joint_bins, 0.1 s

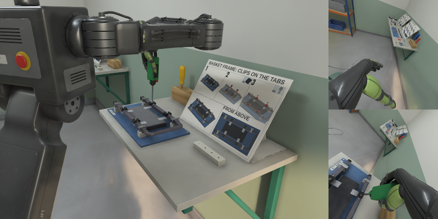R joints 89 49 -88 110 70 -59 18, 508 -138 214, 11 -13 -99, 71 71 -1, 36, tips 4 17 123, 21 65 124, 5 70 124, -13 73 121, -27 67 109. L joints -36 62 83 125 80 -91 89, 332 481 368, 57 -50 -64, -45 -85 27, 96, tips 15 12 123, 21 -106 124, 4 -106 125, -13 -107 122, -28 -104 102. Torso joints 466. Base. Camera -515 -598 467, 87 33 -37, 36 -93 0

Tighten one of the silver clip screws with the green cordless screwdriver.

128 128 128 128 128 128 128 55 129 128 128 128 128 128 128 128 128 128 128 128 128 128 128 128 128 128 128 128 128 128 255 128 128 128 128 128 128 128 128 128 128 128 128 128 128 128 128 128 128 128
